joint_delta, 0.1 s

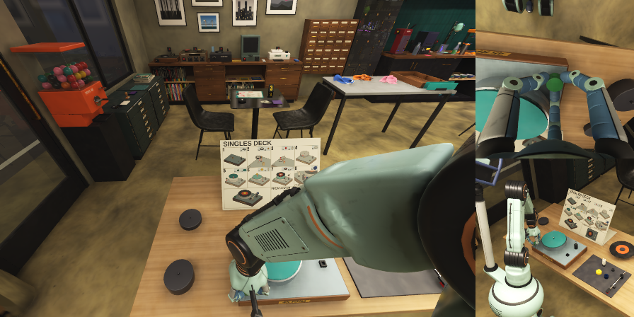R joints -32 8 137 -9 29 -26, 253 169 78, -1 0 -100, 41 91 0, 22, tips 0 -18 146, 16 9 146, -17 10 146. Torso joints 268. Base. Camera 59 205 681, 79 -5 -61, -6 -100 0

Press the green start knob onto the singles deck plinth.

R500506502498492503485t500510496i487492494m512493494 B500500500
